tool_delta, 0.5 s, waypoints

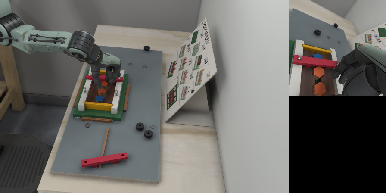R -106 770 1012, 1 100 0, 59 -1 80, 35, tips 20 29 148, 31 83 150, 9 83 150, -13 49 79. Base. Camera 892, 4 64 77, 100 -7 0

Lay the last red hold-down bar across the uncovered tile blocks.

R444437500500500568501t500500500i500500500m500500500r500500500 B500500500
